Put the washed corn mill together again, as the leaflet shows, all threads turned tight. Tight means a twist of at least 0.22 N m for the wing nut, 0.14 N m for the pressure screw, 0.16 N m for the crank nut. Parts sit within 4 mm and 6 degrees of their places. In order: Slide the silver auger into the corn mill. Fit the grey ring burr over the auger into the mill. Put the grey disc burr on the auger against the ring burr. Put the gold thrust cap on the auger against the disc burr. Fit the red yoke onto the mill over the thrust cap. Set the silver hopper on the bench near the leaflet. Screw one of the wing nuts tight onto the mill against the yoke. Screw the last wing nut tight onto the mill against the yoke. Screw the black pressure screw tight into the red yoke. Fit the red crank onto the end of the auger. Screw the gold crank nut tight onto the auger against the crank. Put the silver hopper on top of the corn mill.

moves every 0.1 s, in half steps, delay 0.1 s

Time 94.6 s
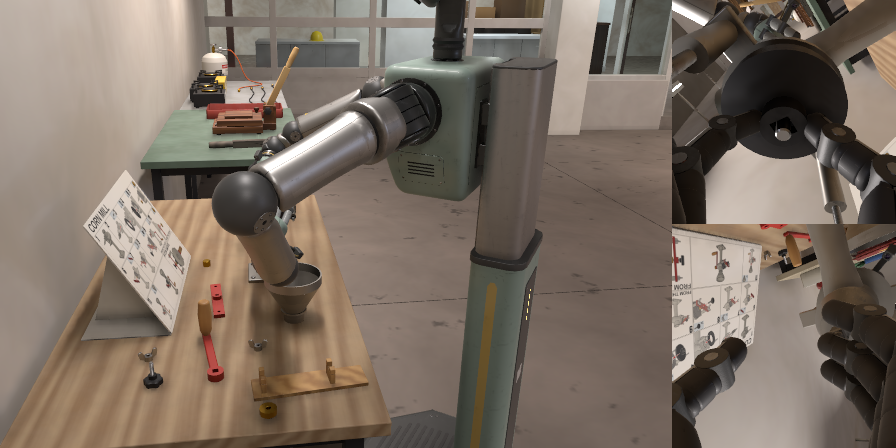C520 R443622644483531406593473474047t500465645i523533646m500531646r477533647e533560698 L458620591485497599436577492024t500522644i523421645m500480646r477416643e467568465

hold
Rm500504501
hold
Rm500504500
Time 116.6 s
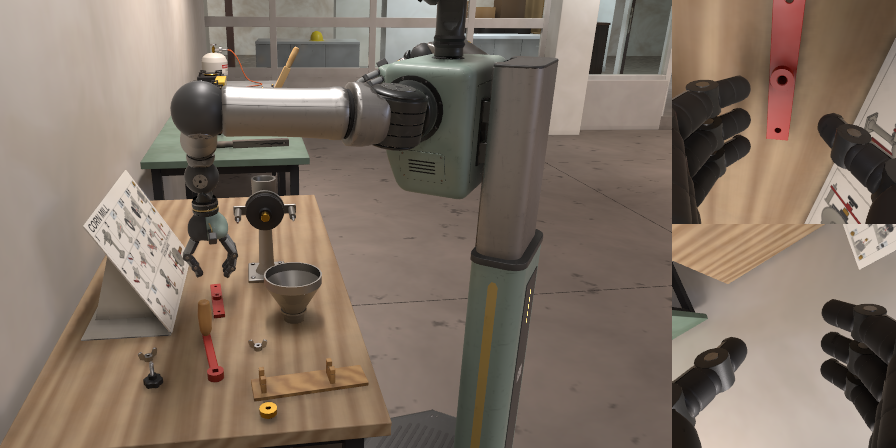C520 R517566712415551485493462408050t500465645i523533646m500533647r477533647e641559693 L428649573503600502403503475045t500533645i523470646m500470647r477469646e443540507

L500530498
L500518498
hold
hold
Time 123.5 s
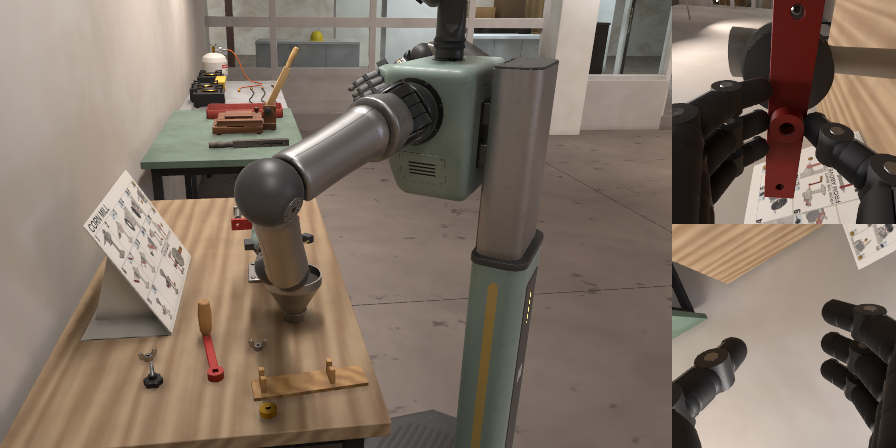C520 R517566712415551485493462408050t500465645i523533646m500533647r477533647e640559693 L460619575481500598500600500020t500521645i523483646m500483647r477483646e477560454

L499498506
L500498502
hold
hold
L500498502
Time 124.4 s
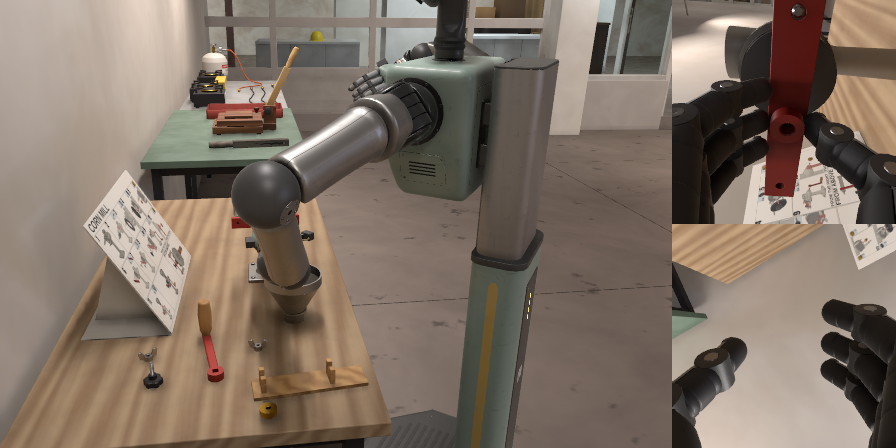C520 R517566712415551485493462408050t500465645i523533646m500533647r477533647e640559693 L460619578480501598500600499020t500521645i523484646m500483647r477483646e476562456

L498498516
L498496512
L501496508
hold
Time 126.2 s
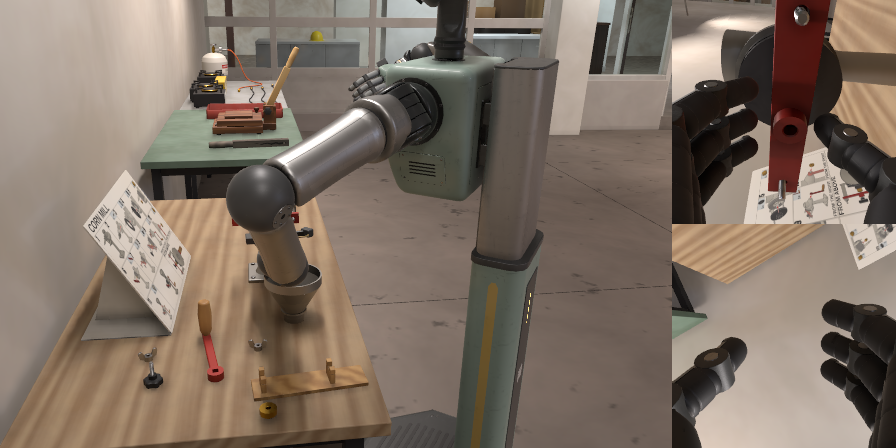C520 R517566712415551485493462408050t500465645i523533646m500533647r477533647e640559693 L459619582479500598500600500039t500530645i523474646m500474647r477474646e473564458

hold
Lt500499500
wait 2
L505498483
L507498467
L509498453
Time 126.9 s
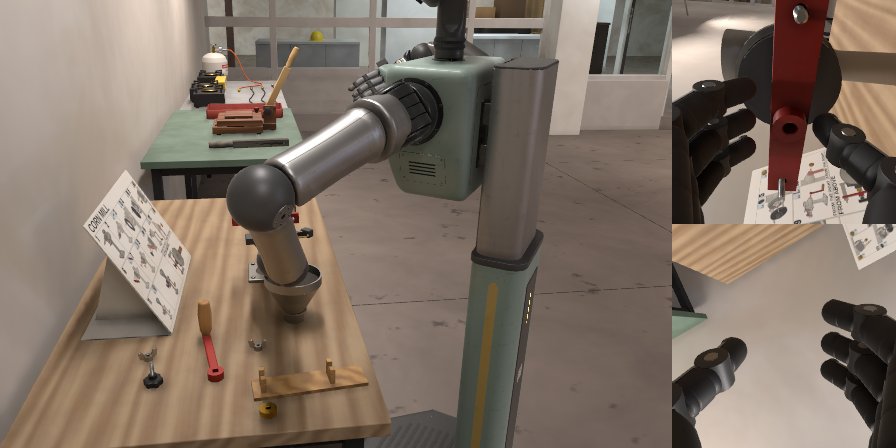C520 R517566712415551485493462408050t500465645i523533646m500533647r477533647e640559693 L459619581479501598500600499038t500529645i523473646m500473647r477473646e474563457

L508498447
L505490440496500499500
L498478435492500497500
L485454429487502494500
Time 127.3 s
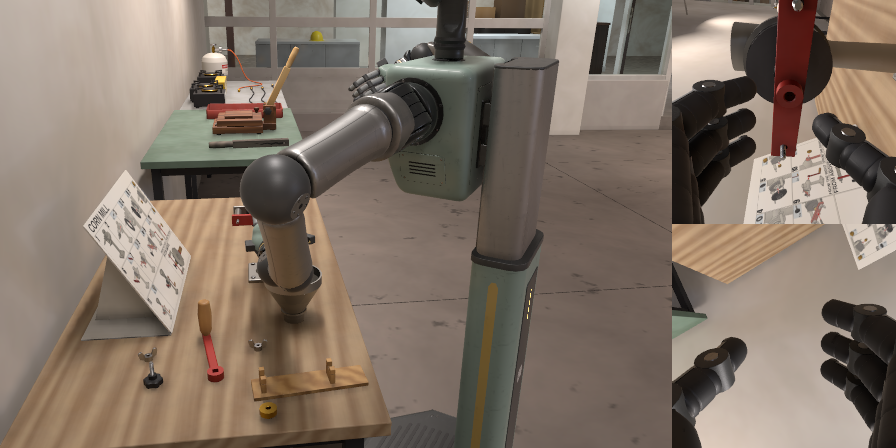C520 R517566712415551485493462408050t500465645i523533646m500533647r477533647e640559693 L460619570479502598500600498038t500529645i523473646m500473647r477473646e481557451

L473430425477502492500
L465416426470502487500e636406458
L461412425466500485500e634420474
L459412427460498482500
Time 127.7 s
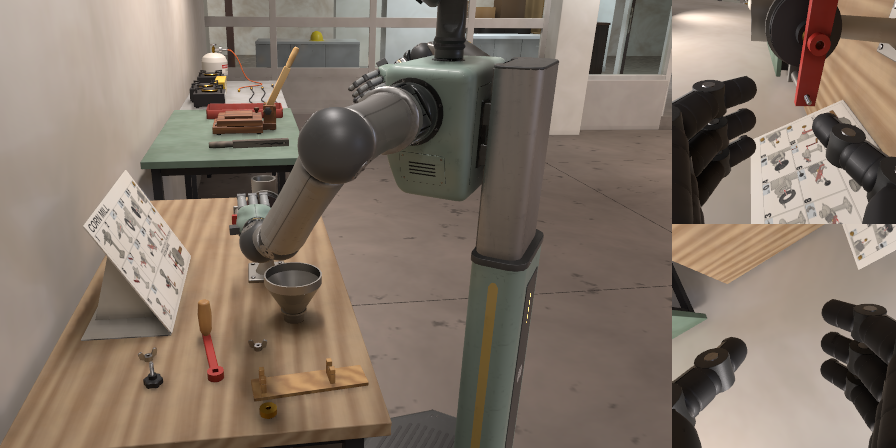C520 R517565712415551485493462408050t500465645i523533646m500533647r477533647e640559693 L454605554481519596507598482038t500529645i523473646m500473647r477473646e505537441

L459412427459498479500
L455410424457496477500
L457416426459496479500
L461426435468498483500
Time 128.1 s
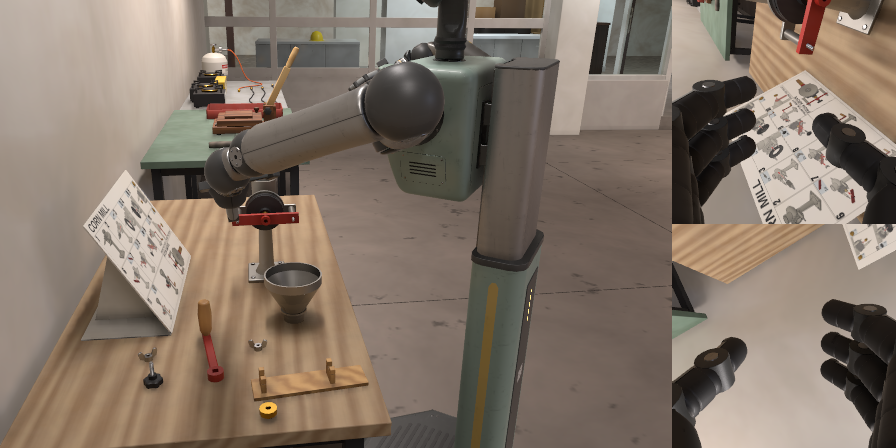C520 R517566712415551486493462408050t500465645i523533646m500533647r477533647e640559693 L445587537484549585521586454038t500529645i523473646m500473647r477473646e523524440

L468436448478498486500
L480454462487498492500
L488470474494500497500
L496486487
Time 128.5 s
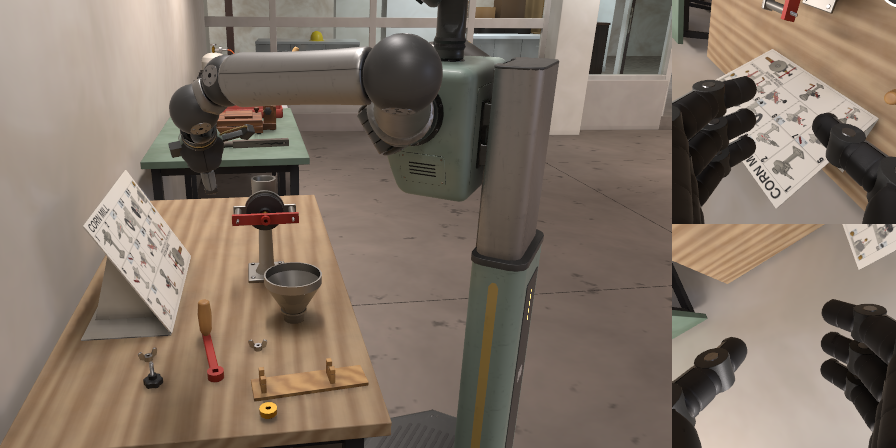C520 R517566712415551486493462408050t500465645i523533646m500533647r477533647e640559693 L438573526488566574530574440038t500529645i523473646m500473647r477473646e522517443

hold
hold
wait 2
Rt500496501i500504501m500504501r500504501
Rt500479501i500521501m500521501r500521501
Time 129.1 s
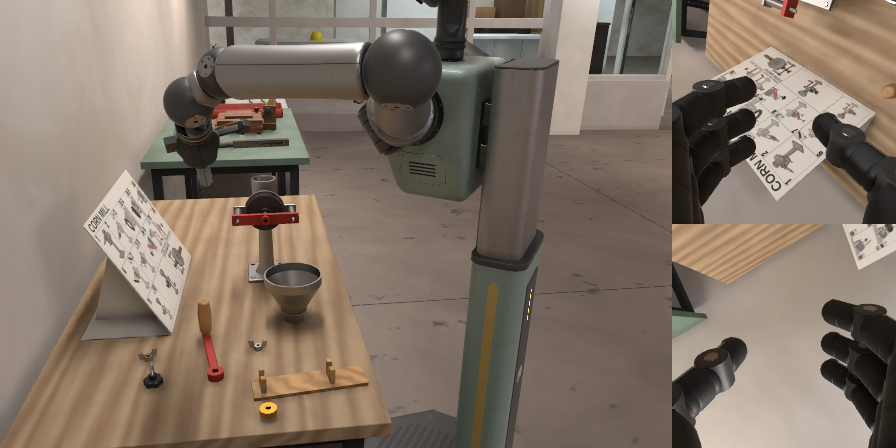C520 R517566712415551485493462408050t500465645i523533646m500533647r477533647e640559693 L437572524488566574530573439038t500529645i523473646m500473647r477473646e522516443

Rt500454494i500541497m500547495r500546495
Rt500441483i500556487m500551490r500550490
Rt500451480i500548483m500547483r500547483
Rt500469483i500532484m500528485r500529485
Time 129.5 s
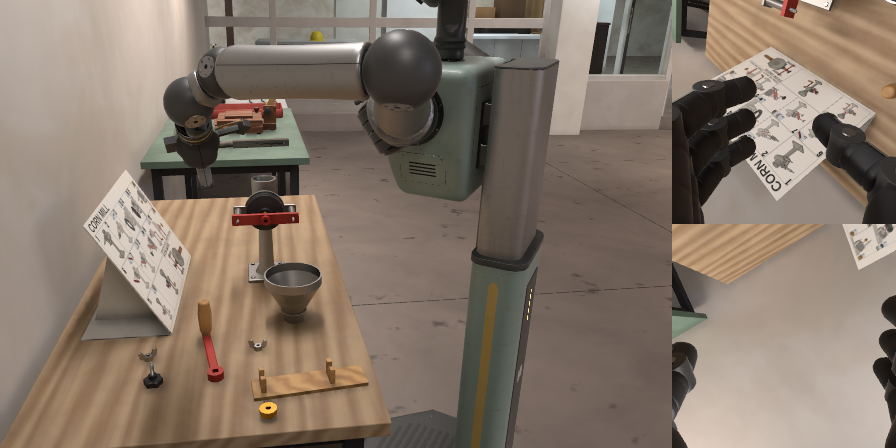C520 R517566712415551485493462408126t500421640i523579642m500579643r477578643e640559693 L437572524488566574530573439038t500529645i523473646m500473647r477473646e522516443

Rt500483488i500516489m500517488r500518488
Rt500492494
Rm500504497r500504497
Rt500496496i500501499 B500500502
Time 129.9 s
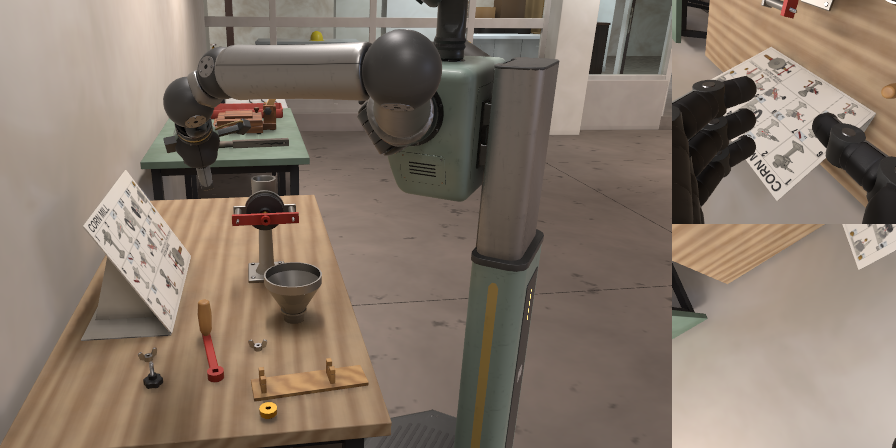C520 R517566712415551485493462408126t500400628i523602629m500600630r477601629e640559693 L437572524488566574530573439038t500529645i523473646m500473647r477473646e522516443

B501500509
B503501520
B505502534
L498500498 B507502546
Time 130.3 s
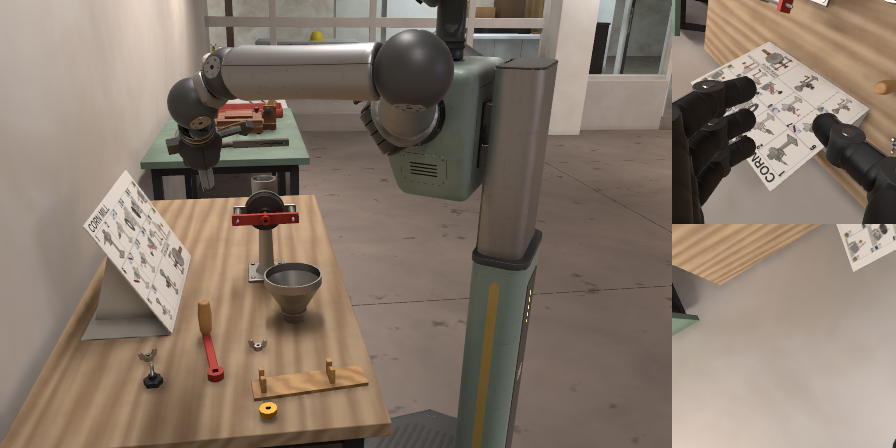C520 R511565710416551482497462408126t500398625i523602629m500602629r477602629e636559695 L438571519485566573532573440038t500529645i523473646m500473647r477473646e525516442

B508503556
B509503563
B510504571
B510504573
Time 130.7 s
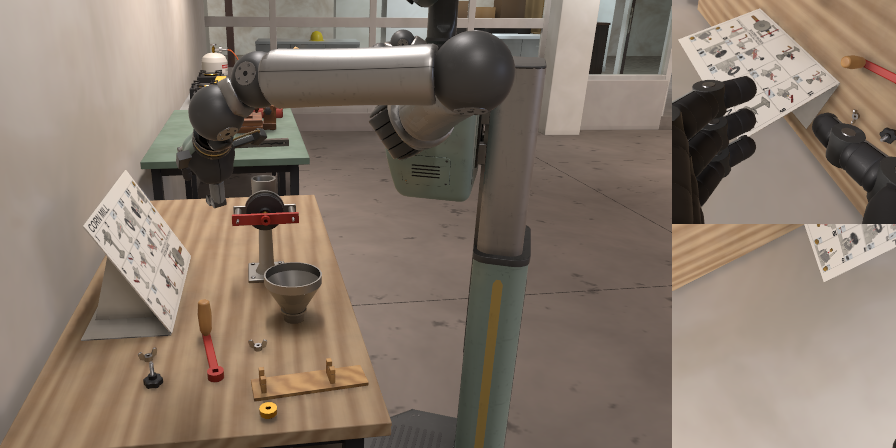C520 R482566697421551467513462409126t500397625i523602629m500602629r477602629e611559704 L445572496472566570543573447038t500529645i523473646m500473647r477473646e542516436

B510504575
B510504575
B510504571
B509503564
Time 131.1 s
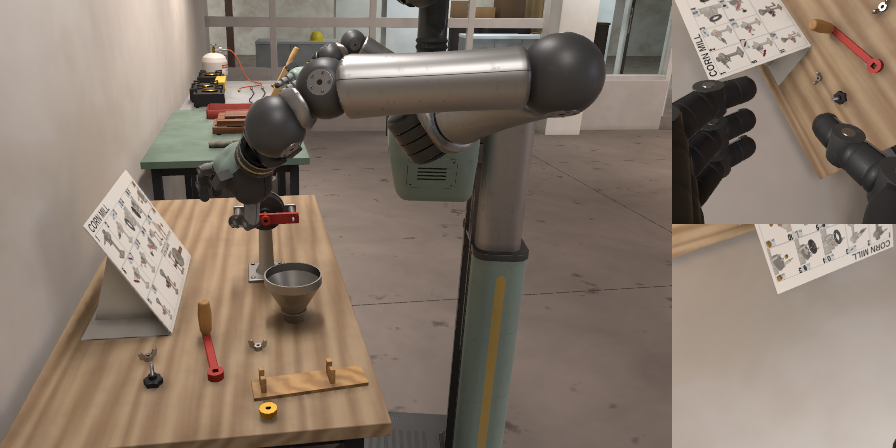C520 R450566674430551450533462414126t500397625i523602629m500602629r477602629e574559710 L459572470457566562553573458038t500529645i523473646m500473647r477473646e568516434

B508503556
B506502546
R504498501 B505502536
B503501523
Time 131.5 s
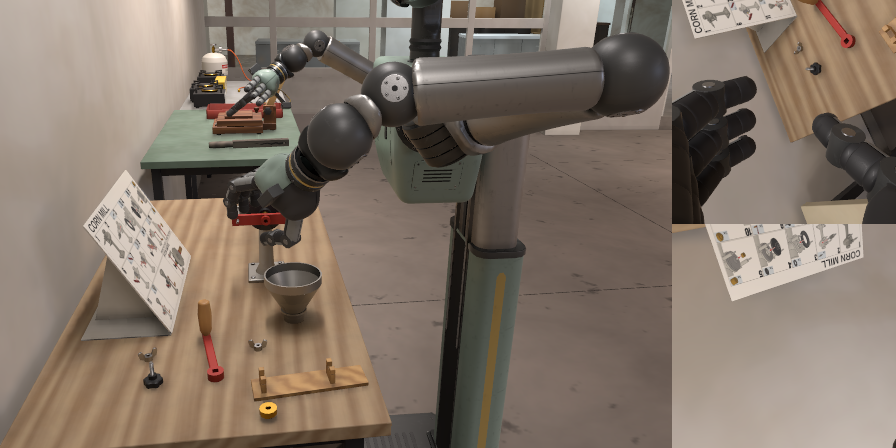C520 R432566654439551440547462420126t500397625i523602629m500602629r477602629e546559709 L473572454448566554559574467038t500529645i523473646m500473647r477473646e588516436

B501500510
hold
hold
hold
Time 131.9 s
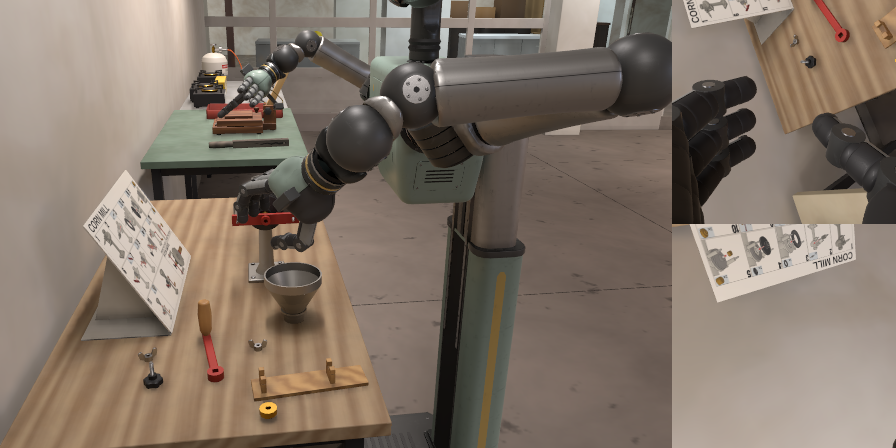C520 R429565650441551438549462422126t500397625i523602629m500602629r477602629e539559708 L476572451446566553560574469038t500529645i523473646m500473647r477473646e593516437

hold
hold
R508506487504498499500t500503503i500496502m500496502r500496502
R516514472509494497500t500507506i500492505m500492505r500492505
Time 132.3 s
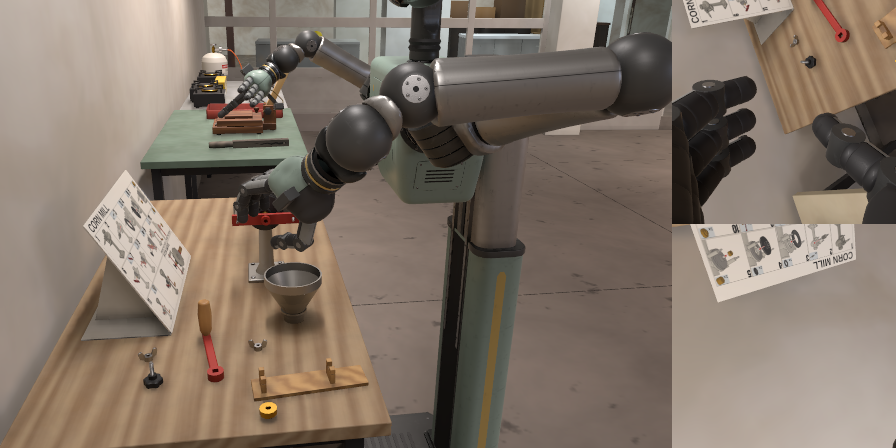C520 R429566650441551438549462422126t500398625i523602629m500602629r477602629e539559708 L476572451446566553560573469038t500529645i523473646m500473647r477473646e592516437

R523524453513488496500t500510509i500490506m500490506r500489506
R526534435519484493500t500511509i500494503m500494503r500494503
R531544418526476490500t500505504i500495503m500495503r500495503
R533550404532468491500t500505504i500495503m500495503r500496503
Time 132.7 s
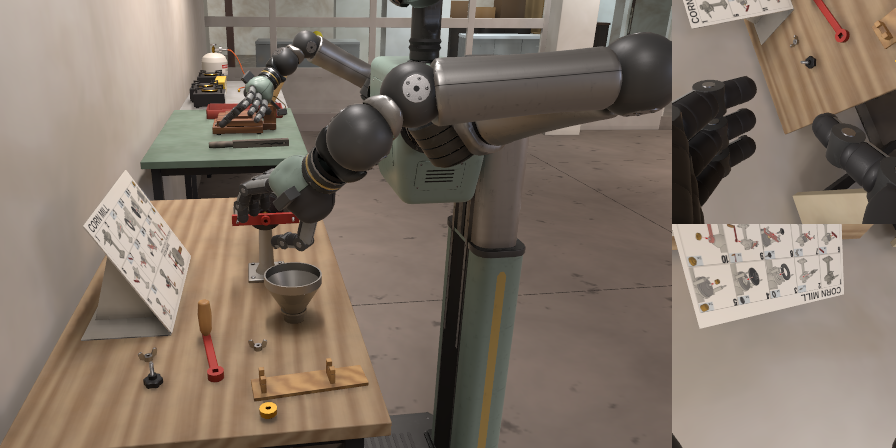C520 R434572638449561439555469423126t500407633i523592635m500592635r477592634e536556709 L476572452446566552560573469038t500529645i523473646m500473647r477473646e592516437

R536552400534462491500t500505503i500497502m500497502
R536550398535458493500t500500501i500500501m500499501r500500501
R538548399535452495500t500501501i500501500r500499500
R542548399535450497500t500509505i500495503m500495503r500495503e368436453
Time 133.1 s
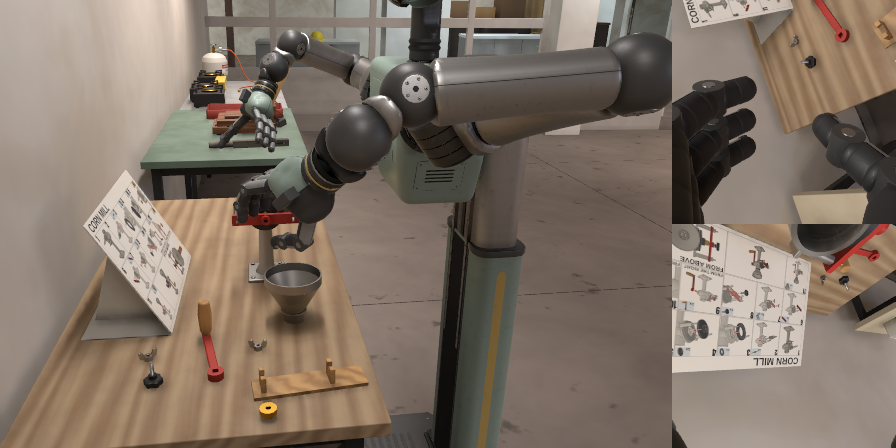C520 R441584616471579446575484436126t500409635i523590637m500589637r477590637e516545708 L476572451446566552560573469038t500529645i523473646m500473647r477473646e592516437

R546546400535448499500t500502501i500498501m500498501r500498501e366432439
R548544402534446501500m500499501e363432416
R552544401532446501500e362442396
R556544403530446503500t500498499e374444375
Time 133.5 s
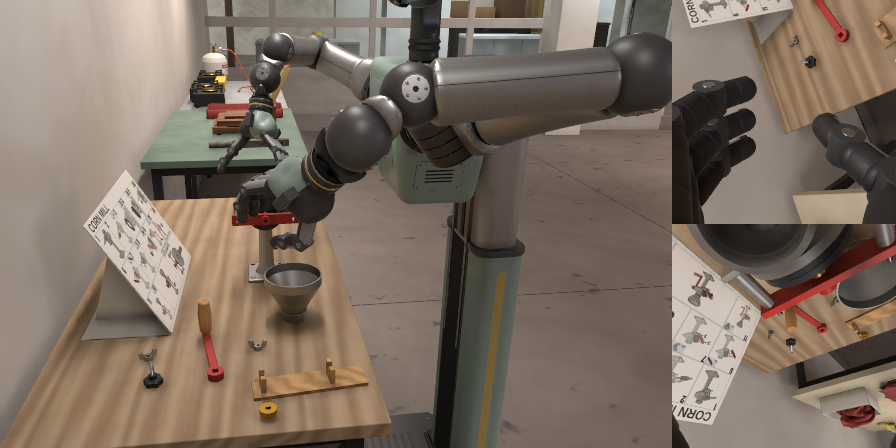C520 R451595594491592461595496468126t500412637i523587638m500587638r477587638e486531695 L476572451446566552560573469038t500529645i523473646m500473647r477473646e593516437

R557544404528448502500
R562544402528450504500
R564546403528454504500
R563548409526458504500
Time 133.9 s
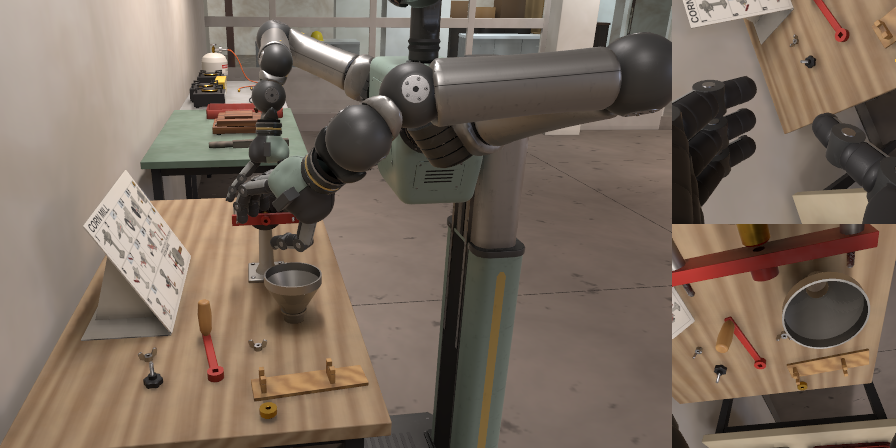C520 R463605573500598481600501506126t500411636i523588638m500588638r477587638e460520663 L476572451446566552560573469038t500529645i523473646m500473647r477473646e593516437

R560552416522462503500e462492318
R554558425519468505500e484488328
R536560451514478504500e500494370
R520558477508488501500e500512423
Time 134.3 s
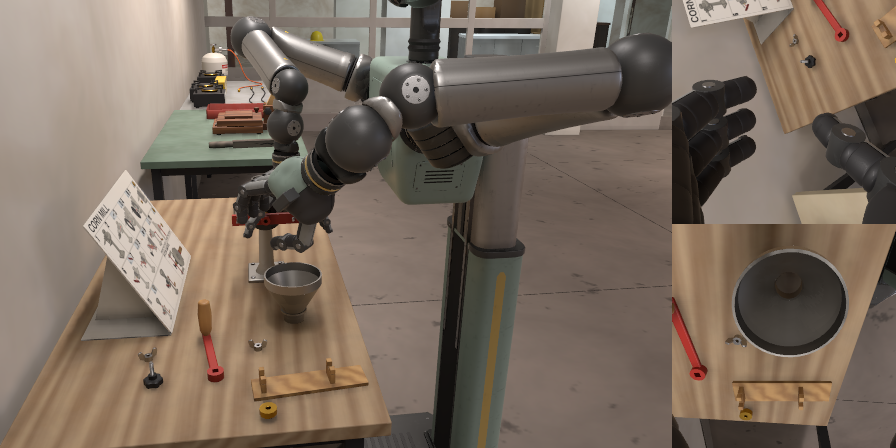C520 R475617555500600498595500532126t500411636i523588638m500588638r477587638e450517624 L476572451446566553560573469038t500529645i523473646m500473647r477473646e593516437

R507548493
R502536502
R502520502
hold
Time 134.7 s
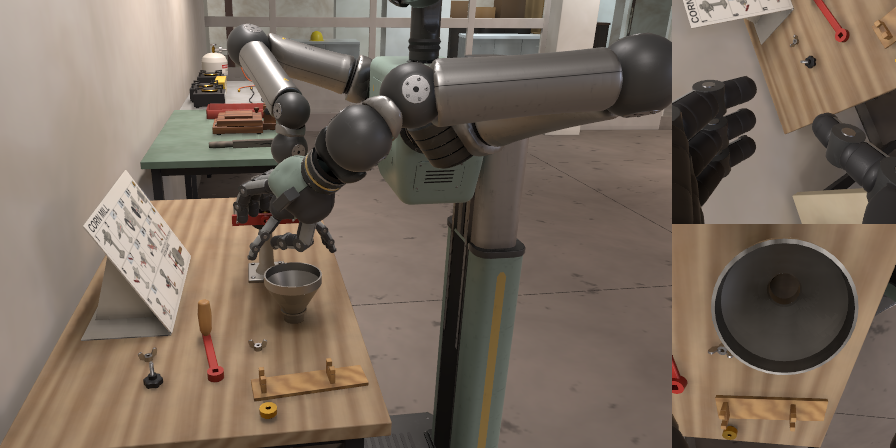C520 R476627553500600500594500535126t500411636i523588638m500588638r477587638e449521613 L476572451446566553560573469038t500529645i523473646m500473647r477473646e593516437

hold
hold
hold
hold
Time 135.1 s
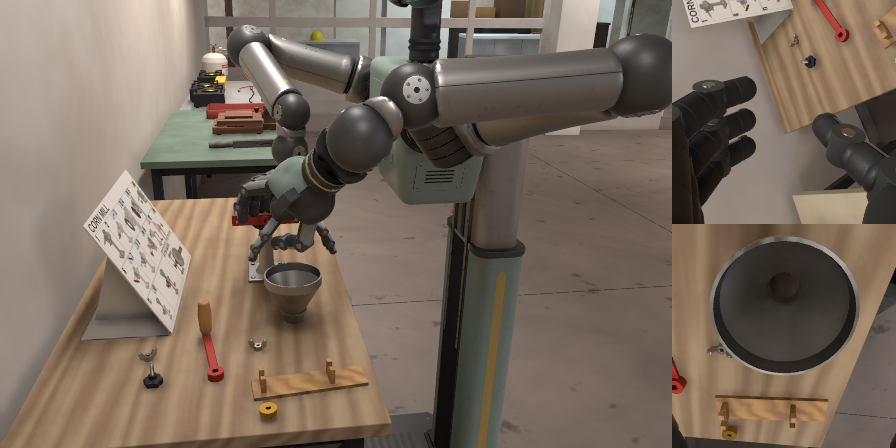C520 R476627553500600500594500535126t500411636i523588638m500588638r477587638e449522612 L476572451446566553560574469038t500529645i523473646m500473647r477473646e593516437

R501500506
R501500508
hold
hold
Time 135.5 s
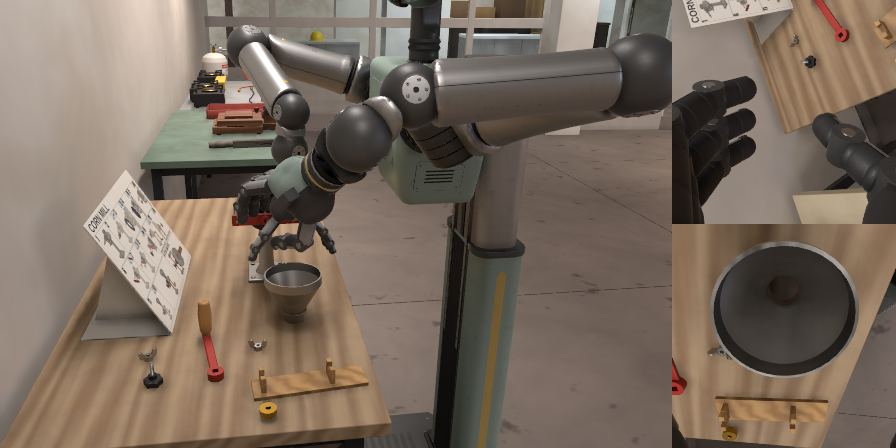C520 R476627554500600500594500535126t500411636i523588638m500588638r477587638e449522613 L476572451446566553560574469038t500529645i523473646m500473647r477473646e593516437

hold
R502508500t500504503i500497502m500496503r500498502
R502520500t500505504i500496503m500495504r500496503
R504536499t500505504i500496503m500495504
R502544498i500496503r500496503
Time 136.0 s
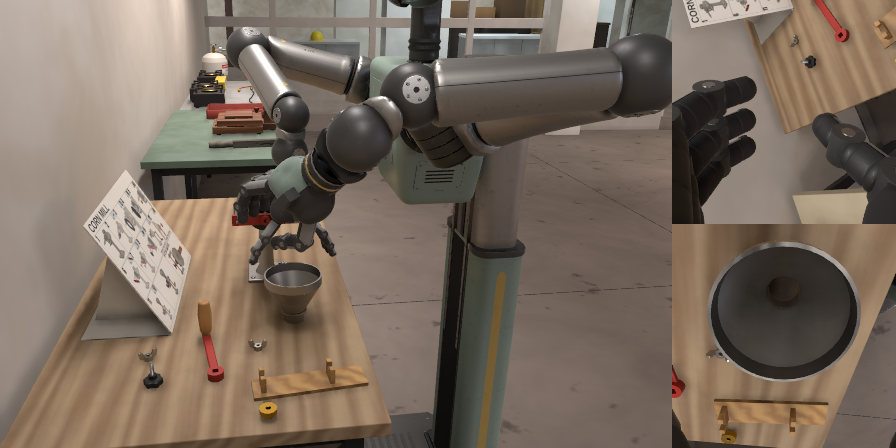C520 R476630553500600500594500535126t500413638i523586639m500586640r477586639e448524613 L476572451446566553560574469038t500529645i523473646m500473647r477473646e593516437

R502544500t500506503i500498501m500496502
R502536500t500501500i500498501m500499500
R502522502
R502510502
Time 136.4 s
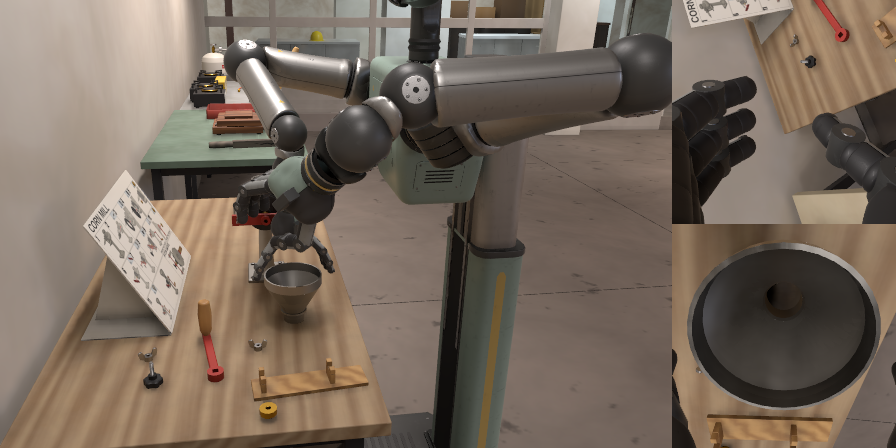C520 R476639553500600500594500535126t500418641i523582641m500581643r477583642e447531610 L476572451446566553560573469038t500529645i523473646m500473647r477473646e593516437

R502504502
hold
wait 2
Rt500503502i500498502m500497502r500495503
Rt500504503i500496503m500495503r500494504
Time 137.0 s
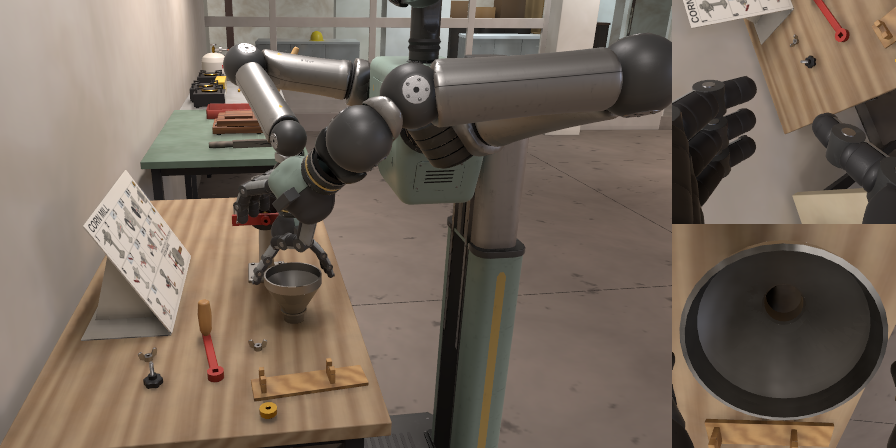C520 R476641553500600500594500535126t500416640i523582641m500582642r477582642e447532609 L476572451446566553560574469038t500529645i523473646m500473647r477473646e593516437

Rt500505503r500494504
Rt500505503i500494503m500495503r500493503
Rt500505503i500494503m500495503r500492502
Rt500504502i500494502m500495502r500493501
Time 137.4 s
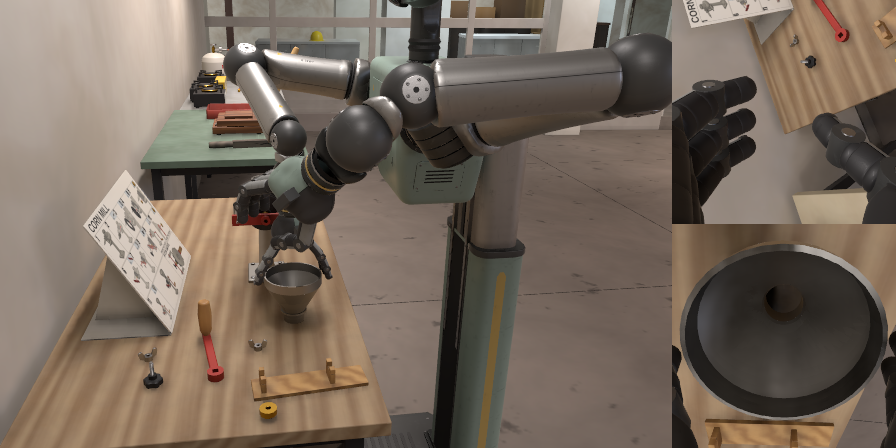C520 R476641553500600500594500535126t500420643i523578644m500577645r477576646e447532609 L476572451446566553560574469038t500529645i523473646m500473647r477473646e593516437

Rt500504502m500494501
Rt500504501i500496501m500495501r500496500
Rt500504500i500494500m500495500r500496499
Rm500501500
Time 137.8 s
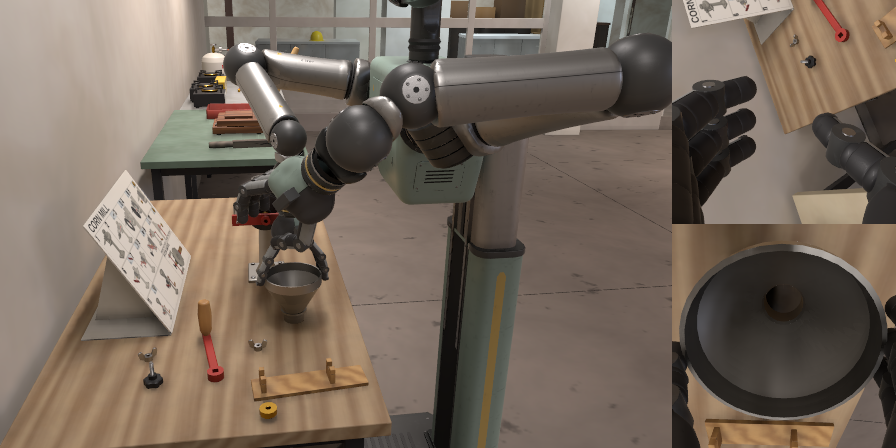C520 R476641553500600500594500535126t500425645i523572647m500571647r477568647e447532609 L476572451446566553560574469038t500529645i523473646m500473647r477473646e593516437

Rt500498500i500495500r500502500
Ri500495500
Rt500498500i500495500
Rt500516505i500494502m500493503r500491502
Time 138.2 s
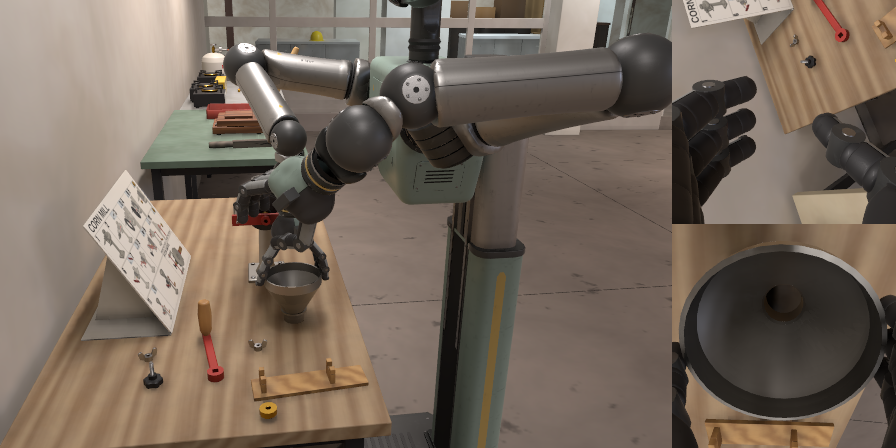C520 R476641553500600500594500535126t500423645i523565647m500572647r477569647e447532609 L476572451446566553560574469038t500529645i523473646m500473647r477473646e593516437

Rt500532506i500487503m500485504r500482503
Rt500544506i500479504m500478505r500476503
Rt500540504i500476503m500478504
Rr500477503
Rm500478504
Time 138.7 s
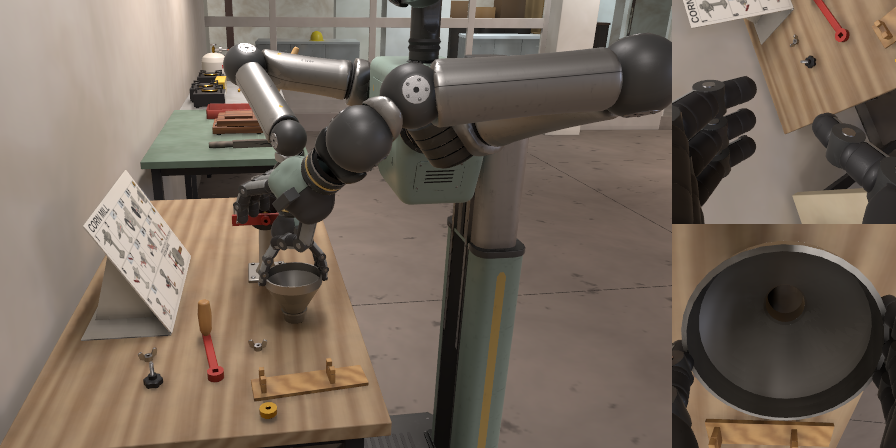C520 R476641553500600500594500535122t500430646i523565647m500570647r477566647e447532609 L476572451446566553560574469038t500529645i523473646m500473647r477473646e593516437

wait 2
R502484502
R502468502
R502454502498500502500
R502444502e508458511
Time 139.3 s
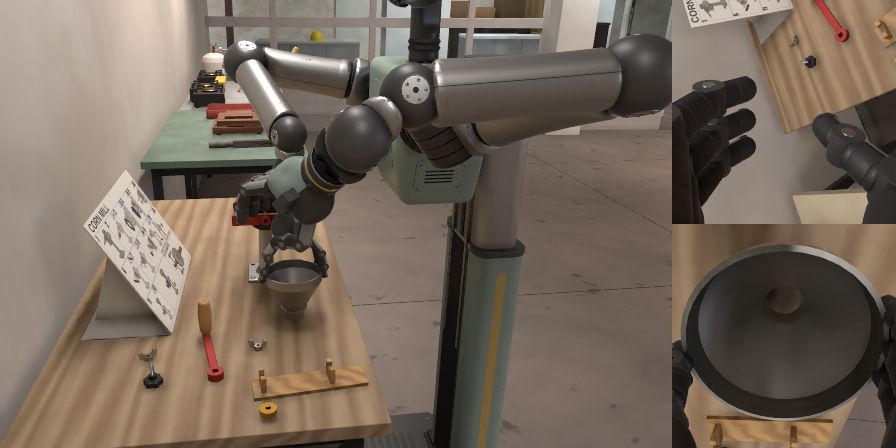C520 R476638553500600500594500535122t500430646i523565647m500570647r477566647e447530610 L476572451446566553560574469038t500529645i523473646m500473647r477473646e593516437

R497436504497504504500e509452518
R493432505493506507500e512452526
R483420507490508511500e513446545
R470406512488512510500e519440560
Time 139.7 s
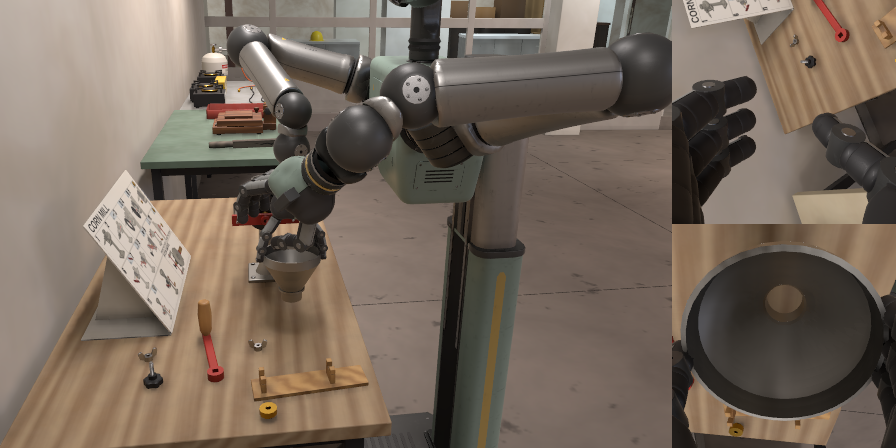C520 R475625553497600497594504533122t500430646i523565647m500570647r477566647e449520615 L476572451446566553560574469038t500529645i523473646m500473647r477473646e593516437

R455402517486514510500e522444578
R439406525484514512500e526454591
R428414531484516512500e527468597
R421424538484518510500e529482598
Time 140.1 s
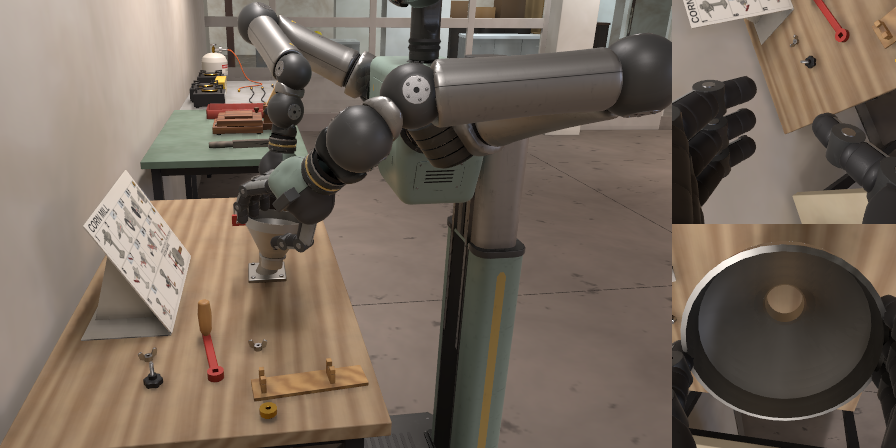C520 R465605556488598488596515522122t500430646i523565647m500570647r477566647e454509632 L476572451446566553560574469038t500529645i523473646m500473647r477473646e593516437

R416438548485520508500e529496600
R410450555485520506500e530508596
R411462565487520504500
R414474574490522502500t500537504m500478504r500476502
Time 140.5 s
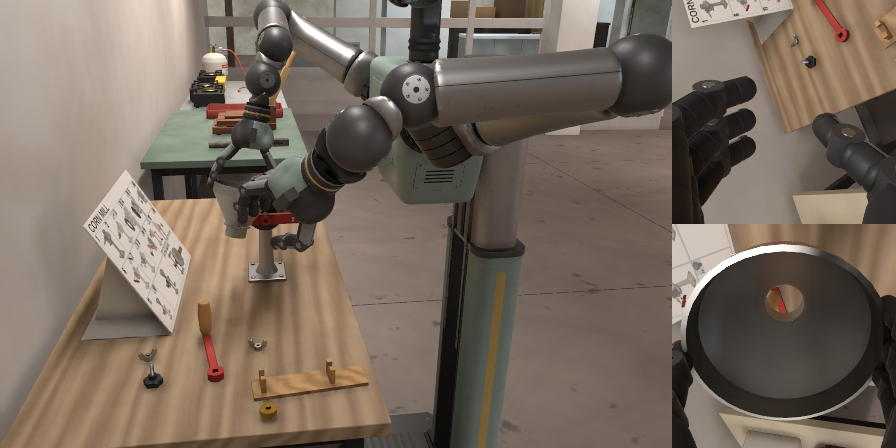C520 R447591566480596479597522506122t500430646i523565647m500570647r477566647e461507653 L476572451446566553560574469038t500529645i523473646m500473647r477473646e593516437

R419488580490524498500
R424498587492524497500
R429506594495524495500e529530561
R437514595497524495500e528526551
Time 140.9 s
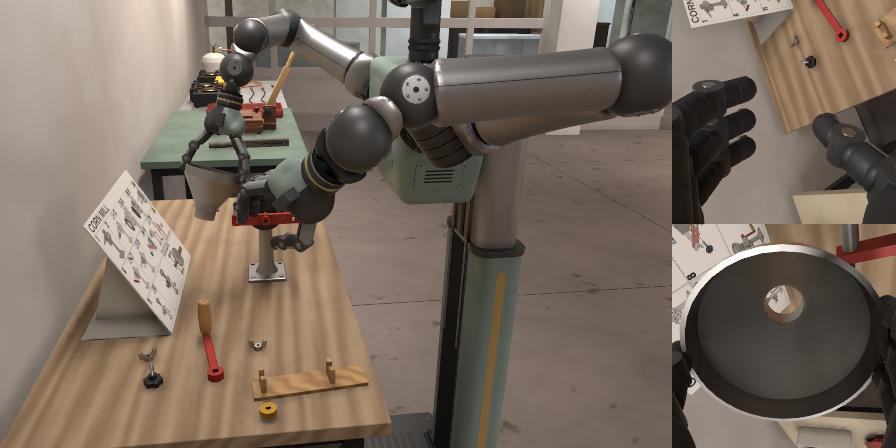C520 R428589584477594476597520488122t500429646i523565647m500569647r477565647e467514671 L476572451446566553560574469038t500529645i523473646m500473647r477473646e593516437

R442522598499526492500e523528544
R448528599500526490500e517526531
R454532602504524488500e514522526
R460538601506524489500e508518515
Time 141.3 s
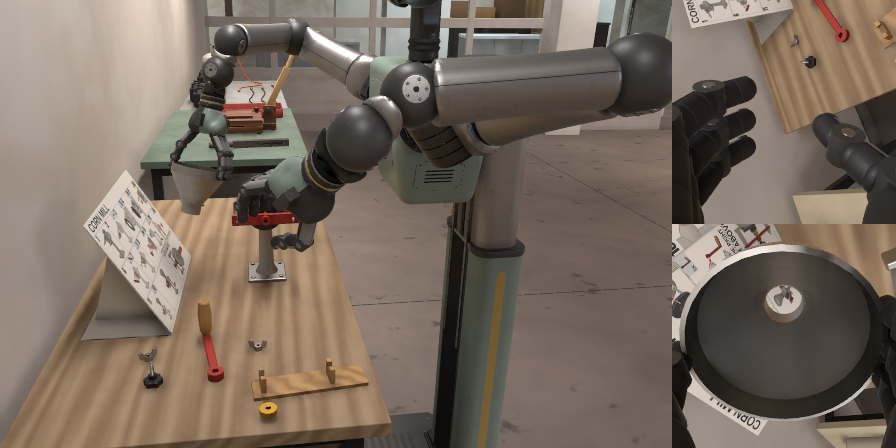C520 R415594605479595478594514470122t500429646i523565647m500569647r477565647e473520680 L476572451446566553560574469038t500529645i523473646m500473647r477473646e593516437

R466542600508524487500
R470544601510524485500
R472550601510524485500
R477554598512524486500
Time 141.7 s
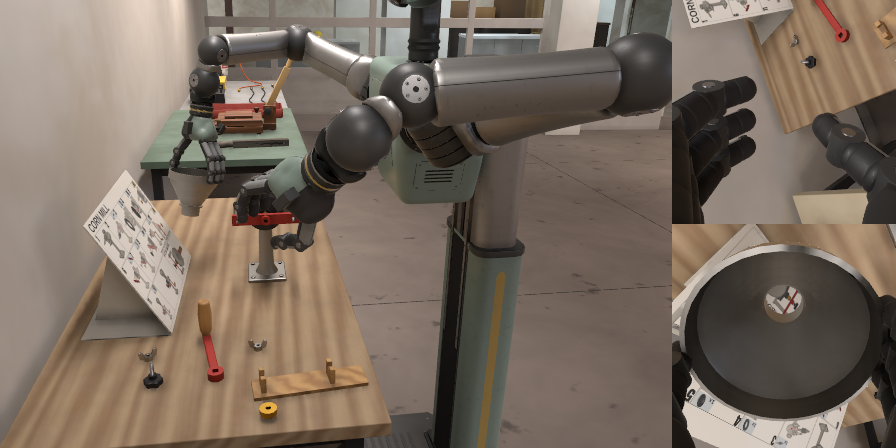C520 R407604627487598487588506454122t500429646i523564647m500569647r477565647e473524683 L476572451446566553560574469038t500529645i523473646m500473647r477473646e593516437

R481560596514522486500
R482564592514518488500e480518485
R485570581509514491500e482522487
R489578571507510493500e483528489
